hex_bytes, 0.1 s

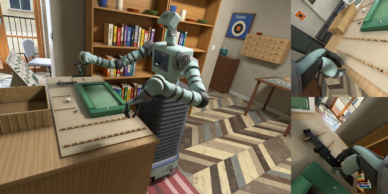R -470 490 1383, 1 100 0, -50 1 87, 21, tips 13 22 104, 20 55 105, 5 55 105. L -12 438 743, 0 100 0, 98 0 18, 12, tips 12 -27 104, 20 -51 105, 6 -52 105. Base. Camera 600, 5 40 91, 99 -13 0

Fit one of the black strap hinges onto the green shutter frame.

805809807800800800ED08008008008008008008008008008067F9800800800800DB08008008008008008008008008007FD80D800
